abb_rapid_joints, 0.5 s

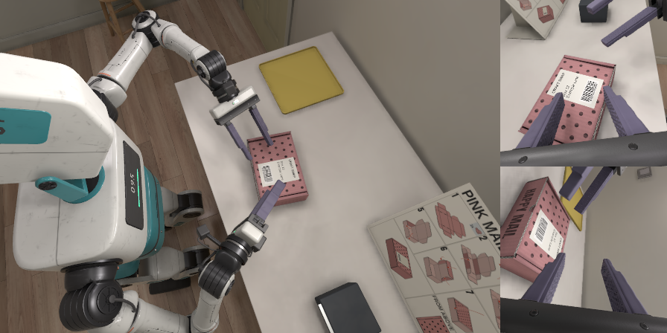R joints 25 24 -10 137 -127 74 -72, 478 -64 169, 65 71 -27, 38 0 92, 60. L joints 89 61 -76 120 -79 52 -6, 468 80 137, 32 -69 -65, -90 -43 0, 65. Torso joints 215. Base. Camera 401 -265 863, 4 38 -93, 98 -20 -4
T_ROB_R: MoveAbsJ [25.1,23.8,-9.8,137.5,-127.5,74.1,-72.2], vmax, fine, tool0;
T_ROB_R: g_MoveTo 59.8;
T_ROB_L: MoveAbsJ [89.4,60.6,-76.3,119.6,-78.7,52.0,-6.3], vmax, fine, tool0;
T_ROB_L: g_MoveTo 64.6;
Set_torso [214.9];
Set_base [0.0,0.0,0.0];

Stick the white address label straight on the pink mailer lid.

T_ROB_R: MoveAbsJ [29.7,24.8,-7.6,136.2,-123.8,76.9,-70.8], vmax, fine, tool0;
T_ROB_R: g_MoveTo 59.7;
T_ROB_L: MoveAbsJ [89.8,67.7,-71.9,116.3,-68.0,58.0,-17.5], vmax, fine, tool0;
T_ROB_L: g_MoveTo 69.9;
